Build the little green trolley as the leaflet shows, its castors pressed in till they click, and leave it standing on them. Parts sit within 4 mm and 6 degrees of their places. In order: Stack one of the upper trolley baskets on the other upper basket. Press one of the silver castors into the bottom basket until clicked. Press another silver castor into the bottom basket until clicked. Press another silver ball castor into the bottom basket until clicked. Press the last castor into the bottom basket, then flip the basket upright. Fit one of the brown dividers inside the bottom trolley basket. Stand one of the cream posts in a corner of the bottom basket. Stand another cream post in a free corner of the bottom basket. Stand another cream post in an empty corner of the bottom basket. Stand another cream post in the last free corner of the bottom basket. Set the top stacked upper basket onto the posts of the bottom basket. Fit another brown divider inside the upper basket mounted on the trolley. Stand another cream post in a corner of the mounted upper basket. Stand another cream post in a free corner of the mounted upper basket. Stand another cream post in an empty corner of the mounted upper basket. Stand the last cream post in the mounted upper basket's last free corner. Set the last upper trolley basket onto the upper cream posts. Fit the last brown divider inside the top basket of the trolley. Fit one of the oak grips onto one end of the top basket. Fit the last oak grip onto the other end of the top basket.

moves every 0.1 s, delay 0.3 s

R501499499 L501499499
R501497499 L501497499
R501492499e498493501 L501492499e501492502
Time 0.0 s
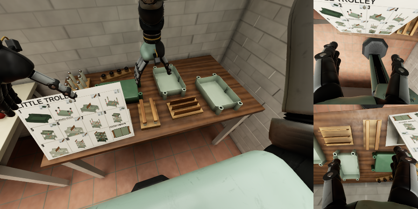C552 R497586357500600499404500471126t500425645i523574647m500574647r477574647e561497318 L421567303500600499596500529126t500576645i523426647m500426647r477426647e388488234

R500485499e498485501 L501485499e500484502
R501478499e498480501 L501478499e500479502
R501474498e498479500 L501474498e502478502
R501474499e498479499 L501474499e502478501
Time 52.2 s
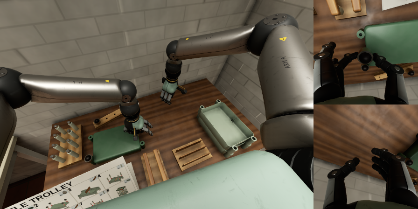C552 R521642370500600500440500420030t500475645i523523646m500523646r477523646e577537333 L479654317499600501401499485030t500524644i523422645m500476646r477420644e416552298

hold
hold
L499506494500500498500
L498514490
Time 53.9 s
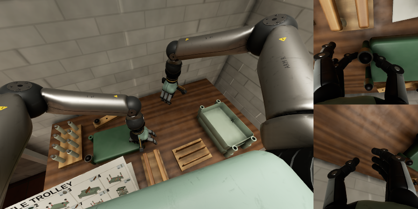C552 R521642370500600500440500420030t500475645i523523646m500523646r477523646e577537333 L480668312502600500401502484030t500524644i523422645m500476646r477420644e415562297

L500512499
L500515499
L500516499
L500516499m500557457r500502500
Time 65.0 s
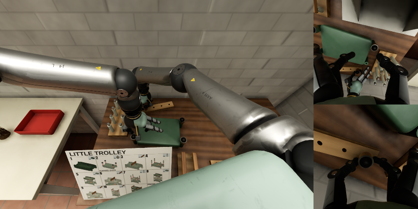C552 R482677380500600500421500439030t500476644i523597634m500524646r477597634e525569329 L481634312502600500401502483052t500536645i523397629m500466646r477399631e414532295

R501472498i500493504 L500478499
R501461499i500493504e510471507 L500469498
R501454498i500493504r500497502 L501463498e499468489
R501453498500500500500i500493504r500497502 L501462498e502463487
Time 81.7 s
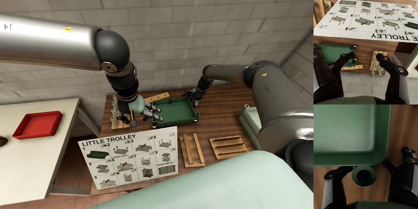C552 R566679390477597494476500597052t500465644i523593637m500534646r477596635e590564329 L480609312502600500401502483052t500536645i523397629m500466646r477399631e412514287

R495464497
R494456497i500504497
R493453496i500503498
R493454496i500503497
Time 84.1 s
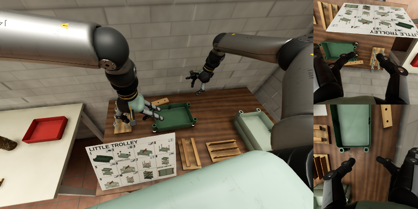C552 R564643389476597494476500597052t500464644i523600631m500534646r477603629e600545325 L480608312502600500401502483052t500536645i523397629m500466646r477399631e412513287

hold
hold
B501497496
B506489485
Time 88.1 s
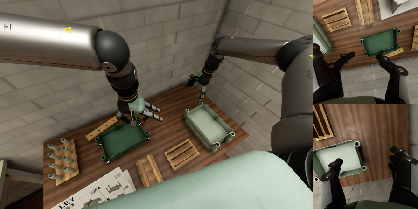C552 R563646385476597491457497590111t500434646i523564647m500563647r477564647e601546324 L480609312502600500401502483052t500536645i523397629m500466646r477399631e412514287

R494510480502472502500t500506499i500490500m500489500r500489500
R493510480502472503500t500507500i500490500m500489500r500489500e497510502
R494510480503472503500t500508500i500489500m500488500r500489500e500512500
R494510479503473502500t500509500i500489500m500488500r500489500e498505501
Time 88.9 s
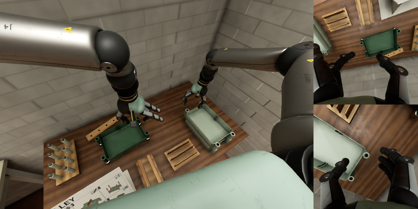C552 R558656368481596480405487527068t500451645i523539647m500536647r477538647e602549324 L480609312502600500401502483052t500536645i523397629m500466646r477399631e412513287

R494510480502473503500t500510500i500488500m500494500r500489500
R494510479503472502500t500511500i500494500m500495500r500494500e497507501
R494510479503472502500t500512500i500494500m500497500r500496500e498508502
R494510480503473502500t500512500m500497500e496504503
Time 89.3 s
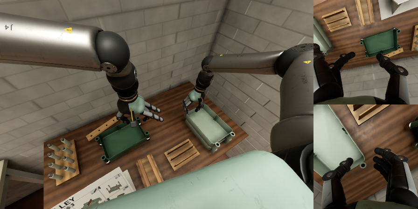C552 R556661360486596477403482484043t500461645i523526647m500522647r477524647e602550324 L480609312502600500401502483052t500536645i523397629m500466646r477399631e412514287

R493510480503473502500t500508499i500497499r500497499
R493510479503472502500t500515495i500491497m500492497r500492497e496506502
R494510479503472503500t500503500i500500499m500499500r500500499e499508501
R494510480503473503500t500501500i500501500r500501500e498506501
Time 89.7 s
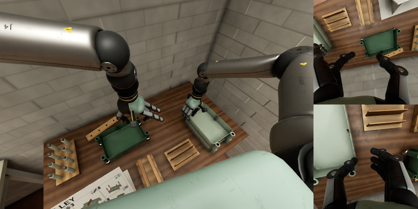C552 R553667350493597477422481441026t500475645i523518647m500518647r477518647e601552325 L480609312502600500401502483052t500536645i523397629m500466646r477399631e412514287

R494510480503473502500t500499501i500504501m500504501r500504501
R494510479503473502500i500502501m500502500r500502501
R493510479503472502500m500501500e497509501
R494510480503473502500e497512501
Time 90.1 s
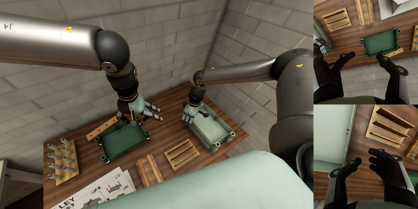C552 R551671343498598479450481416019t500480644i523517646m500517646r477517646e601554325 L480609312502600500401502483052t500536645i523397629m500466646r477399631e412513287

R494510480503472503500e498512500
R494510479503472503500e499514499
R494510479503472502500
R495510480503473502500
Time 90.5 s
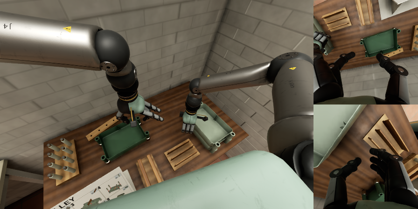C552 R548677333503599484495484401020t500480644i523518647m500518646r477518646e600559325 L480609312502600500401502483052t500536645i523397629m500466646r477399631e412514288

R494509481503475502500
R495508483502479502500
R496505488502485502500
R498503493501491501500e500506499
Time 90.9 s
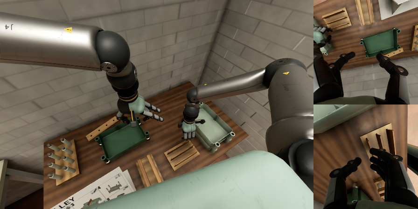C552 R547681326505599489531488406020t500480644i523518647m500518646r477518646e599563325 L480609312502600500401502483052t500536645i523397629m500466646r477399631e412514288

hold
hold
hold
hold
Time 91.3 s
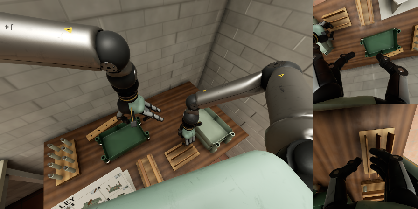C552 R545684322505600492550490414020t500480644i523518647m500518646r477518646e599565325 L480609312502600500401502483052t500536645i523397629m500466646r477399631e412514288

hold
hold
R499499499
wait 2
R500506497i500499500m500499500r500499500
R501514494m500499500r500499500
R502520493t500506498i500496499m500497499r500497499
R502522495t500500501i500499500m500499500r500499500
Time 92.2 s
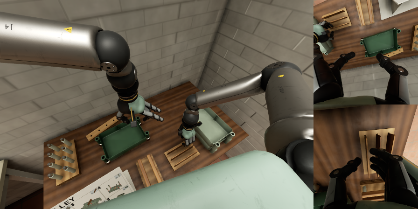C552 R545684322505600492550490414020t500480644i523518647m500518646r477518646e599565325 L480609312502600500401502483052t500536645i523397629m500466646r477399631e412514288

R501520496t500501500i500499500m500499500r500499500
R500514497t500509497i500495498m500495498r500495498
R500507498t500501500i500499500m500499500r500499500
Rt500499501i500501501m500501501r500501501
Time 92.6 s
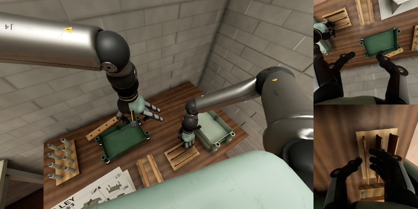C552 R546693320505600491550490414017t500482644i523516646m500516646r477516646e597571325 L480609312502600500401502483052t500536645i523397629m500466646r477399631e412514288

Rt500496502i500503501
hold
Rm500501500
hold
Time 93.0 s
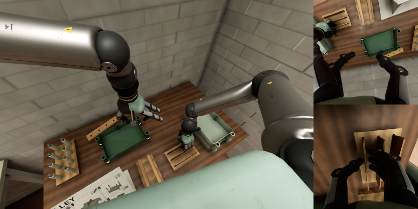C552 R546696320505600492550490414013t500484644i523515646m500515646r477515646e596572325 L480609312502600500401502483052t500536645i523397629m500466646r477399631e412514288

Rt500501500i500498500m500498500r500498500
R499500499t500505500i500495500m500495500r500495500
Rr500495500
Rt500505500i500495500m500495500r500495500
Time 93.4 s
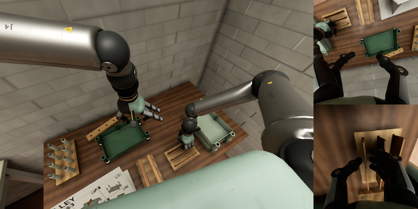C552 R546696320505600492550490414015t500483645i523516647m500515647r477515647e596572325 L480609312502600500401502483052t500536645i523397629m500466646r477399631e412514288

Rt500505500i500495500m500495500r500494500
Rt500505500i500495500m500495500r500494500
Rt500505500i500495500m500495500r500494500
Rt500501500i500499500m500499500r500499500
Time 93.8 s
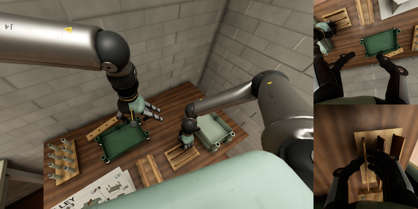C552 R546696320505600492550490414004t500488645i523510647m500510647r477510647e596572325 L480609312502600500401502483052t500536645i523397629m500466646r477399631e412514288

R500500499t500505497i500498498m500498498r500497498
Rt500510495i500496498m500495498r500495497
Rt500513493i500494497m500494497r500493496
hold
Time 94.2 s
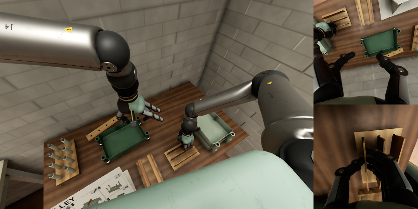C552 R546696320505600492550490414001t500489645i523508647m500508647r477508647e596572325 L480609312502600500401502483052t500536645i523397629m500466646r477399631e412514288

Rt500512495m500494497r500493497
Ri500494498
R499497499 L498498497
R499486499 L494492493
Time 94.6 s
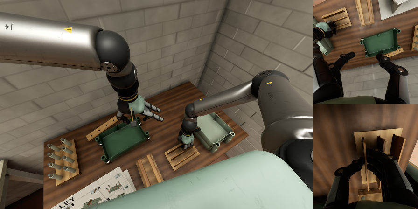C552 R546696320505600492550490414000t500490644i523508646m500507646r477507646e596572325 L480609312502600500401502483052t500536645i523397629m500466646r477399631e412514288

R499473499 L489484487e491484486
R496463498501502500500 L484475480500500501500e487473477
R490456498500505500500 L480469474e482476474
R481455498500509500500 L479468473e478482473
R472460499500513500500 L479470476
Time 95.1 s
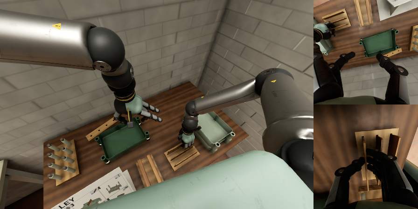C553 R546688319505600492550491414000t500491645i523508646m500507646r477507647e599567324 L477604308502600500401502483052t500536645i523397629m500466646r477399631e408507281

R462468499499517500500e473487515 L482475481499500501500
R456478499499521500500 L487482486e492487480
R452488499499523500500 L493490492e497490487
R450494498500524500500
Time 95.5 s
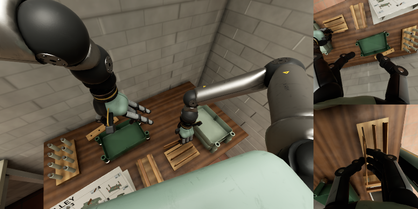C552 R534669320503600491531491405000t500491645i523508647m500508646r477507647e595559329 L468590297501600500401501483052t500536645i523397629m500466646r477399631e399500270

R448498498500525500500
R449500498499525500500
R448500499500525501500
R449500498500524501500
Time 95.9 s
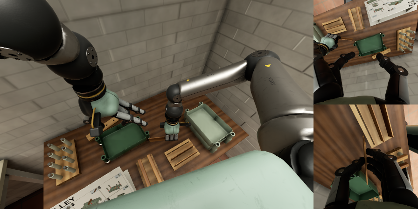C552 R515665319500600491501491400000t500491645i523508647m500508646r477507647e577561335 L466587295500600500401500483052t500536645i523397629m500466646r477399631e398497266

R449499498500524501500
R449500498500524500500e457506500
R450500499500524500500
R449499499500525501500
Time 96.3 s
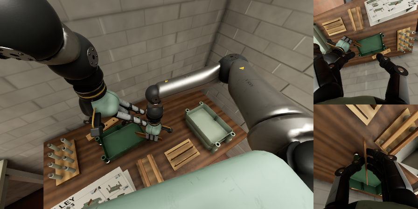C552 R492666319497600491464490407000t500491645i523508647m500508646r477507647e558566336 L466587295500600500401500483052t500536645i523397629m500466646r477399631e399497266

R450499498500524501500
R455500498500522501500
R464500499501518500500
R474500499501513500500
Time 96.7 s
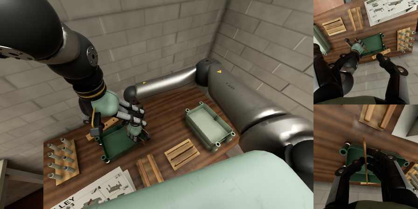C552 R469666318494600492433490427000t500491645i523508647m500508646r477507647e539569334 L466587295500600500401500483052t500536645i523397629m500466646r477399631e399497266

R486499499500507501500
hold
hold
hold
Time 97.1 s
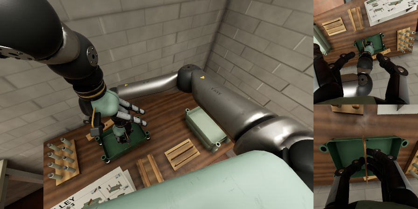C552 R455666318492600495417491445000t500491645i523508647m500508646r477507647e529571330 L466587295500600500401500483052t500536645i523397629m500466646r477399631e399497266

hold
hold
hold
R502499500i500493497m500494498 L502499499
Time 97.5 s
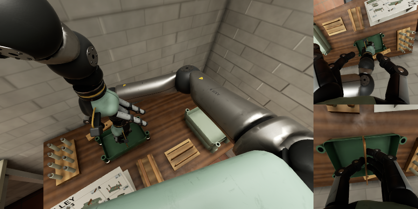C552 R454666318492599495417490446000t500491645i523508647m500508646r477507647e529571330 L466587295500600500401500483052t500536645i523397629m500466646r477399631e399497266

hold
hold
hold
L501500499
R501495499501498500500
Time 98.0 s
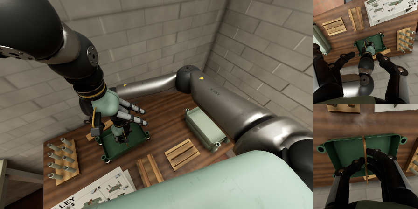C552 R455666318492599494417490446000t500491645i523508646m500508646r477507647e529571330 L466587295500600500401500483052t500536645i523397629m500466646r477399631e399497266

R501487500501495500500
R501485502500491500500
R500490504500487500500
R500496504500484500500
R500498504500482500500
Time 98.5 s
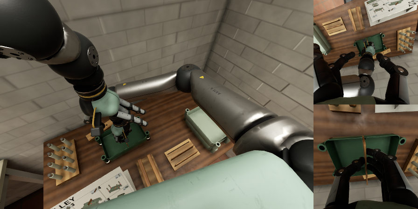C552 R455663319492600495420490441000t500491645i523508646m500508646r477507647e529569331 L466587295500600500401500483052t500536645i523397629m500466646r477399631e399497266

R500499505500482499500
R500500505501482499500e492491498
R500499504501482500500e493489499
R500499504500482500500e493493498
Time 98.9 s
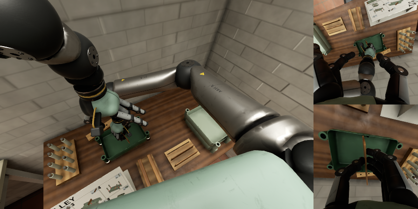C552 R454661321494600492437490423000t500491645i523508646m500508646r477507647e527566331 L466587295500600500401500483052t500536645i523397629m500466646r477399631e399497266

R500499505500482500500e493495498
R500499504500482500500
R500499504500482500500
R500499504500482500500
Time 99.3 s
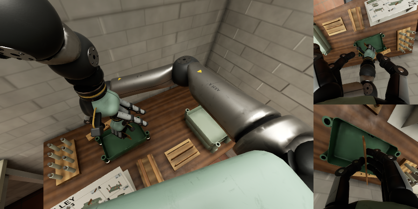C552 R454662323496600491460490409000t500491645i523508646m500508646r477507647e524563330 L466588295500600500401500483052t500536645i523397629m500466646r477399631e399497267

R500499504501482500500
R499499504501482500500
R500500505500483500500
R500500505500482500500
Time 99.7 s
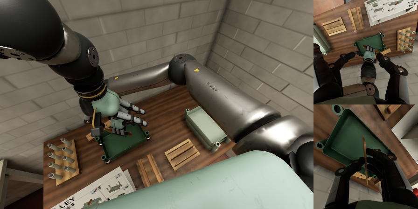C552 R453661325499600490487490401000t500491645i523508646m500508646r477507647e521560329 L466587295500600500401500483052t500536645i523397629m500466646r477399631e399497266

R500503504500483500500
R500510503500485500500
R501518502501490500500
R501524500
